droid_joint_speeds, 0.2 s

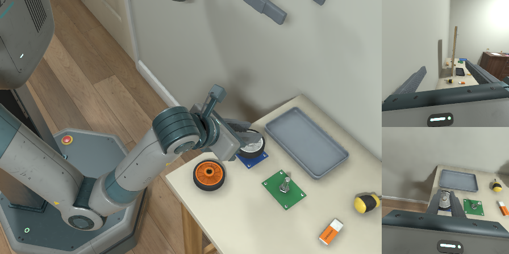R joints 28 6 -8 120 37 -98 165, 647 -81 882, 54 54 -65, 71 -71 0, 28. L joints 48 28 -29 122 38 -57 -149, 707 65 1129, 78 -63 -9, -61 -78 18, 128. Torso joints 639. Camera 614 -619 1619, -12 58 -81, 98 18 -1

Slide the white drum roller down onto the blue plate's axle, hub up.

[-0.10, 0.04, -0.04, -0.05, -0.01, 0.15, -0.05, 0.78, 0.00, 0.00, 0.00, 0.00, 0.00, 0.00, 0.00, 0.00, 0.001]
